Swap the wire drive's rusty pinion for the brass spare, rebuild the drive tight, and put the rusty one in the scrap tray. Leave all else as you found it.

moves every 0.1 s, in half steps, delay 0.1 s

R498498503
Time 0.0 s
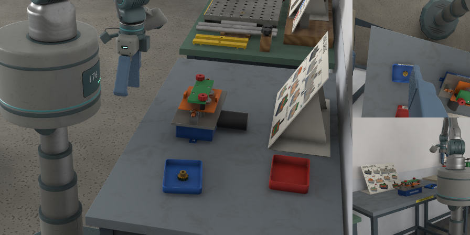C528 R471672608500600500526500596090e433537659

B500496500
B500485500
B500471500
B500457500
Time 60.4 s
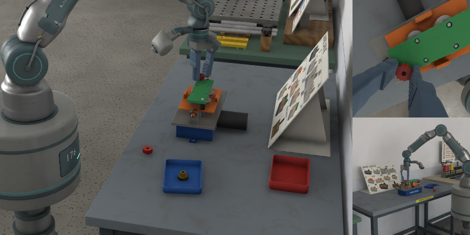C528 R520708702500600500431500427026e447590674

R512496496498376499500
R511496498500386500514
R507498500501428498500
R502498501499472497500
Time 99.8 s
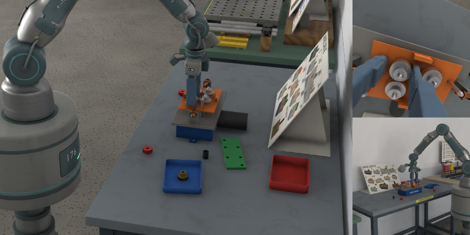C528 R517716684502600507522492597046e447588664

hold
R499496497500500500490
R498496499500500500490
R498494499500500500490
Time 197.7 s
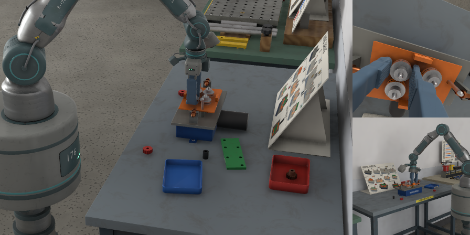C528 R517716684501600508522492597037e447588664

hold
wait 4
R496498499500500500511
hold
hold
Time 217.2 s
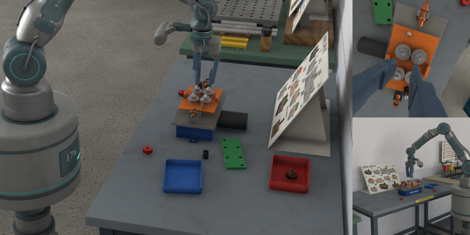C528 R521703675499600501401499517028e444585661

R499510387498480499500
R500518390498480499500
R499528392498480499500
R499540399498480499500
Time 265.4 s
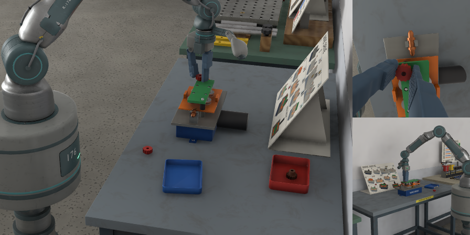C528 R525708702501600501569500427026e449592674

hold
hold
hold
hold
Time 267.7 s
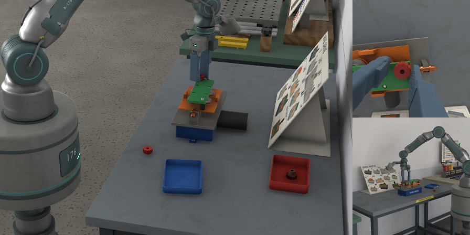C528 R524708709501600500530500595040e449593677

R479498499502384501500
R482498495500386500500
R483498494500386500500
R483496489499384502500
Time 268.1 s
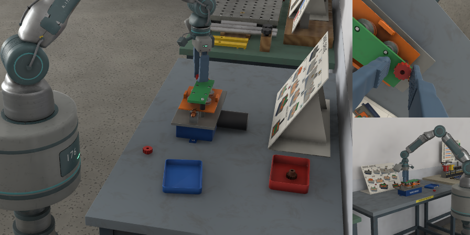C528 R521708708501600500450500586040e447591677

R485496486499384502500
R489496483499384502500
R492496483500384500500
R495498482500384500500
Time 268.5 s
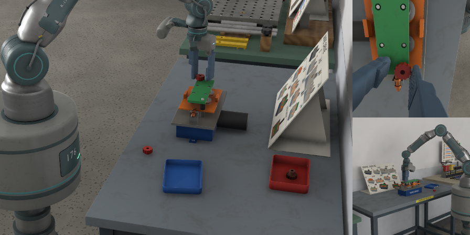C528 R519708706500600500405500530040e446590675

R501498484500386500500
R506498487499392502460
R505496492497430501500
R502496497
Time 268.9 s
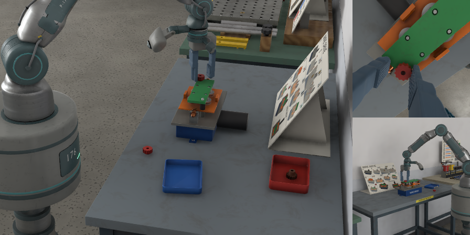C528 R519708703499600500413500451027e446590674

hold
R500496500501502498500
hold
hold
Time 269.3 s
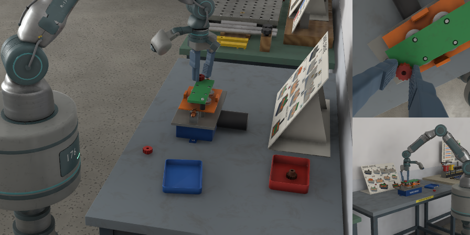C528 R520708703499600500414499450027e447590674

R498496503501550498500
R496496509499600497500
R500496512499624497500
R501496513501624498500
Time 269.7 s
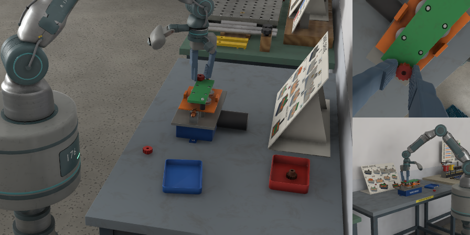C528 R519708705499600499401499514026e447590675

R505496510502624497500
R508496510502624497500
R510496507501624496500
R511496505501624496500
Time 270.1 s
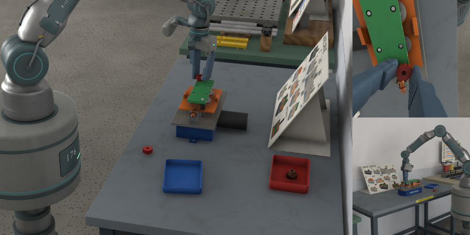C528 R520708707498600500439499579027e448591676

R513496502499624497500
R513496499498622496500
R512496496498608496500
R510496495498594496500
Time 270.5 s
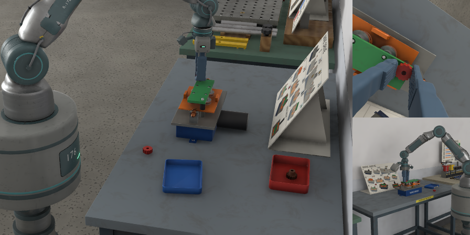C528 R523708708499600501518499598027e449593676

R509496494497586498500
R508496491498584499500
R507496490498584499500
R505496489498582499500
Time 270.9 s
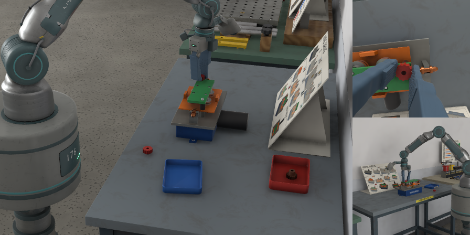C528 R525708707500600501570499571027e450593676

R500496493497564501500
R499496494497544501500
R498496496497532501500
R497498501500490500500
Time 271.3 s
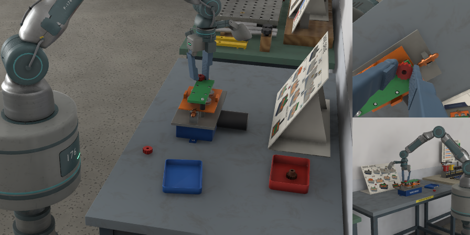C528 R526708706500600501590500543026e450593676

hold
hold
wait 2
R497498501502498501511
hold
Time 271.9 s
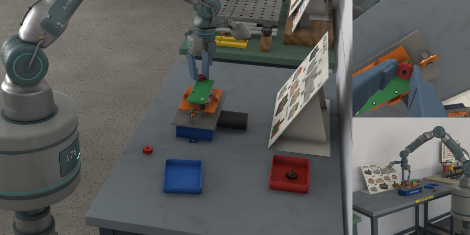C528 R525708706500600501586499551026e450593676

hold
R497496498500498500500
R498486496
R501468498
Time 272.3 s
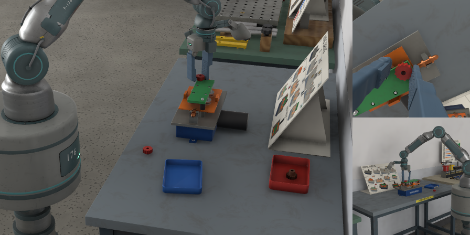C528 R525708706500600501586499551037e450593676

R495452492500492500500
R480446473500478500500
R462460449500460500500
R444492428500442500500
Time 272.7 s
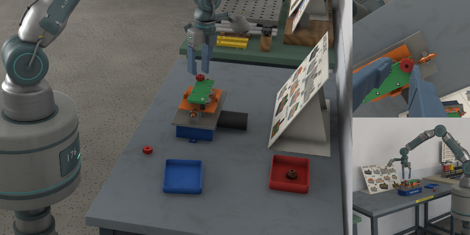C528 R523699703500600501580499560037e444587672

R436520418500432500503
R435532413500430500500
R435532413500430500500
R434536414499430502500
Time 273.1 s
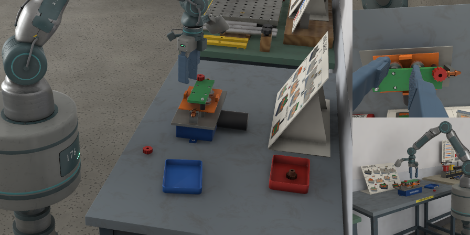C528 R511704686501600502543498590040e437581664

R435540417497430501500
R438544419497432501500
R438546419499434502500
R438548419499434502500
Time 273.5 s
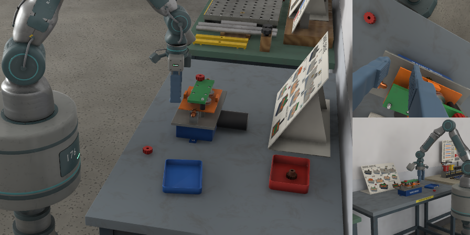C528 R497714667500600501489499599040e434579657

R438550419500434500500
R440550420500436500500
R441550421498436499500
R442548424497438501500
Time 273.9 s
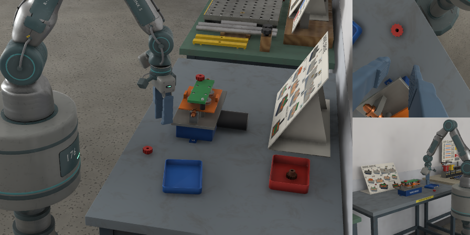C528 R487724652500600502450498586040e435580650

R447542435497446501500
R461532451499460502500
R475520469499474502500
hold
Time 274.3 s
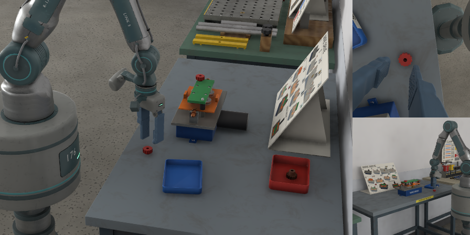C528 R478732640500600501423499564040e438581644

hold
hold
hold
R498498499
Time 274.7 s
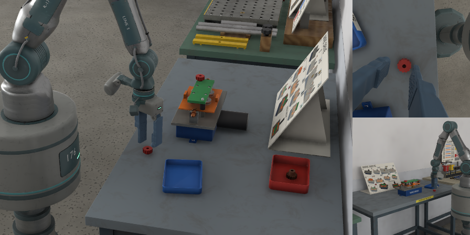C528 R477732639499600501421499562040e438582644

hold
hold
R499498502
hold
hold
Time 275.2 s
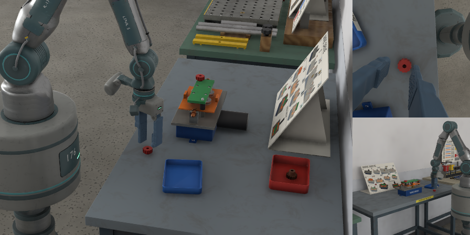C528 R477732639499600501421499562040e438582644

R496514499499500497500
R494530501499502497500
R496538499
R500532500
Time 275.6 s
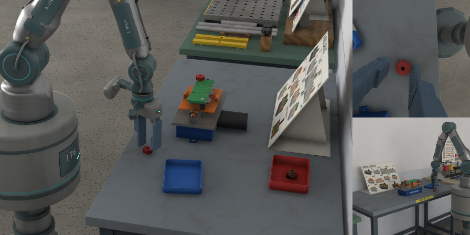C528 R477739639500600500422500562040e443585644

R501520498
R501506498
R502498497
hold
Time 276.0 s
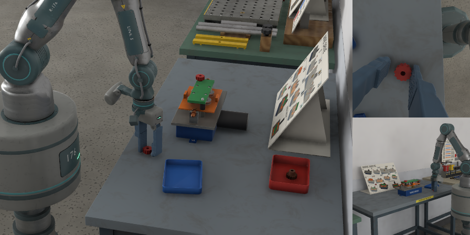C528 R477740639500600500422500562040e446586643

hold
R497498501500500500460
hold
hold
hold
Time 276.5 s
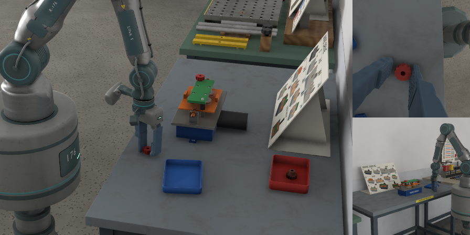C528 R477741639500600500422500563027e446586643

hold
hold
R498494499
R498480499
R497464501
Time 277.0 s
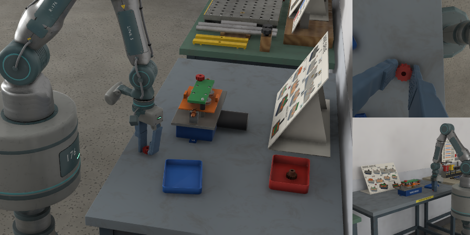C528 R477740639500600500422500562026e445586643

R497456501
R499458502
R500474500
hold
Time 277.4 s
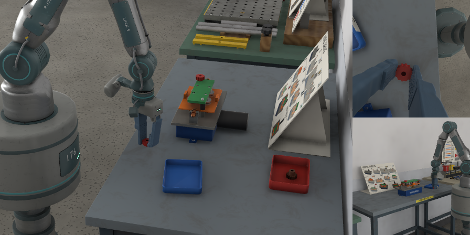C528 R477732639500600500422500562026e437581644

R498498499
hold
hold
hold
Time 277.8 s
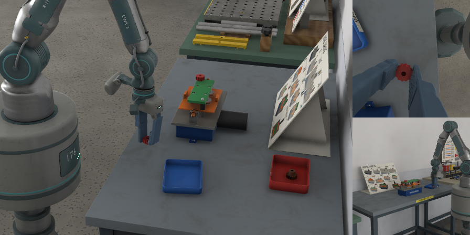C528 R477732639500600500422500562026e437581644

R512484508498482499500
R528470516498462499500
R547450526500436500500
R560438532500418500500
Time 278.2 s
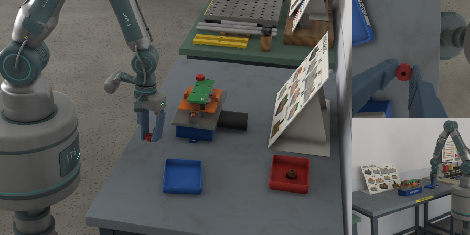C528 R481728641500600500412501547026e435580647

R570428536500408500500
R573426538500404500500
R575432539500400500500
R576440540500396500500
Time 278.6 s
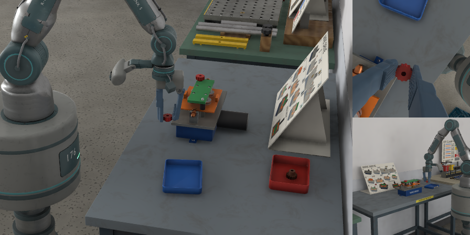C528 R498712650500600500404500473026e433578651

R578452541500394500500
R580466542500394500500
R576478540501398498500
R570488536501406498500
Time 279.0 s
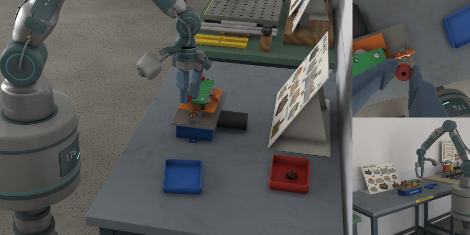C528 R512705657499600500442499419026e440582654

R552500527501428498500
R531510518501454498500
R515510507501478496500
hold
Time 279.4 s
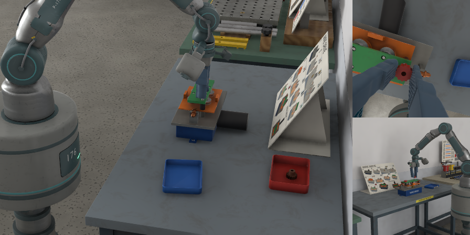C528 R523706663500600500485500401026e445586656

hold
R497496498500500500500
hold
hold
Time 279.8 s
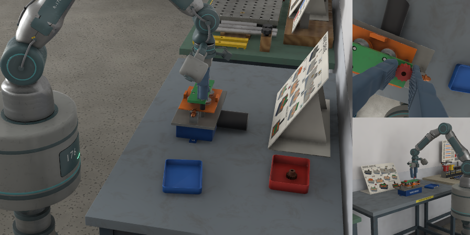C528 R523706663500600500485500401026e445586656

R498502499
R498504499502500501500
R498508499
R497506498
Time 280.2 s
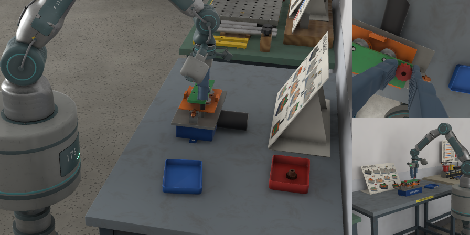C528 R523707663500600500485500401026e446587656

R498504499
R498498499
hold
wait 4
R493498500500550500500
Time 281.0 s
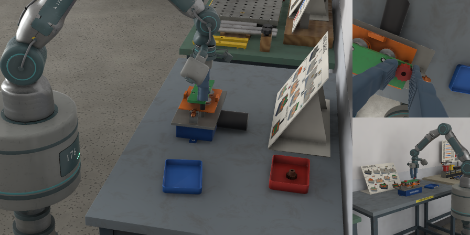C528 R523707663500600500485500401026e446587656

R488498504500600500500
R487498506500624500500
R489498510500624500500
R491498511500624500500
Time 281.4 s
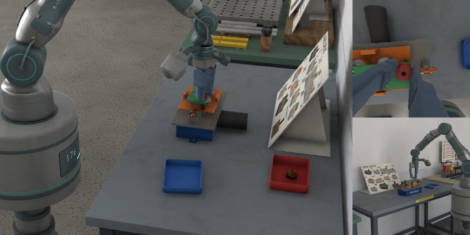C528 R521707663500600500427500432026e445586657

R494498513500624500500
R498498513501622498500
R501498513501622498500
R504498512501624498500
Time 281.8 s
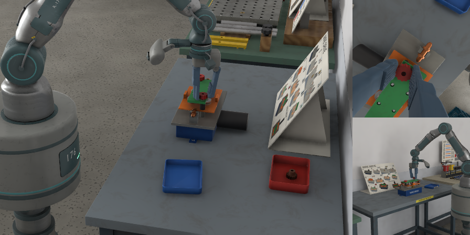C528 R519707666499600499401499513026e445586658

R507498512501624498500
R511498509501624498500
R512498508499624497500
R514498504499624497500
